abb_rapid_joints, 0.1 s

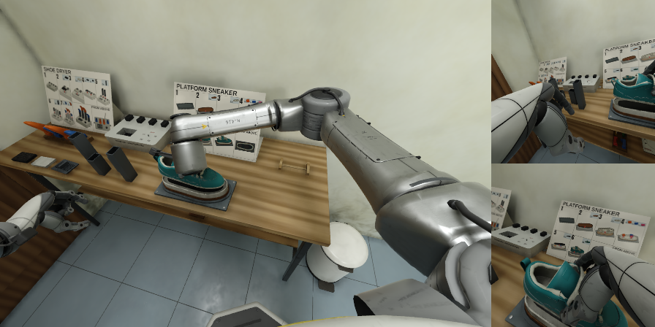R joints 80 27 -77 98 -145 81 -54, 629 87 136, 22 37 -90, 91 -42 5, 75, tips 11 7 134, 26 99 136, 7 97 136, -12 94 131. L joints 49 104 -96 138 -26 -37 146, 481 351 170, 32 -34 -89, -94 -25 -24, 31, tips 13 -18 134, 16 -84 135, 7 -47 80, -11 -43 71. Torso joints 713. Base. Camera 133 -15 632, 67 -16 -73, -23 -97 0
T_ROB_R: MoveAbsJ [79.9,26.8,-77.5,98.2,-144.5,81.2,-54.3], vmax, fine, tool0;
T_ROB_R: g_MoveTo 75.0;
T_ROB_R: Set_thumb [11.4,6.7,133.9];
T_ROB_R: Set_index [25.7,99.1,135.7];
T_ROB_R: Set_middle [6.9,96.7,135.5];
T_ROB_R: Set_ring [-11.6,94.4,130.9];
T_ROB_L: MoveAbsJ [48.7,104.4,-95.8,137.7,-25.7,-36.7,145.7], vmax, fine, tool0;
T_ROB_L: g_MoveTo 31.2;
T_ROB_L: Set_thumb [13.2,-17.9,133.7];
T_ROB_L: Set_index [16.0,-83.7,135.4];
T_ROB_L: Set_middle [7.1,-46.9,80.5];
T_ROB_L: Set_ring [-10.6,-43.3,71.2];
Set_torso [713.3];
Set_base [0.0,0.0,0.0];

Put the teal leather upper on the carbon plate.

T_ROB_R: MoveAbsJ [79.9,26.6,-77.5,97.8,-144.8,80.9,-54.3], vmax, fine, tool0;
T_ROB_R: g_MoveTo 59.8;
T_ROB_R: Set_thumb [6.3,19.3,133.1];
T_ROB_R: Set_index [26.0,96.4,135.9];
T_ROB_R: Set_middle [6.5,89.4,135.2];
T_ROB_R: Set_ring [-11.6,93.5,130.9];
T_ROB_L: MoveAbsJ [48.7,104.4,-95.8,137.7,-25.7,-36.7,145.8], vmax, fine, tool0;
T_ROB_L: g_MoveTo 31.8;
T_ROB_L: Set_thumb [13.4,-17.8,133.7];
T_ROB_L: Set_index [16.0,-83.6,135.4];
T_ROB_L: Set_middle [7.1,-46.9,79.7];
T_ROB_L: Set_ring [-10.7,-43.9,71.1];
Set_base [0.0,-0.1,0.0];
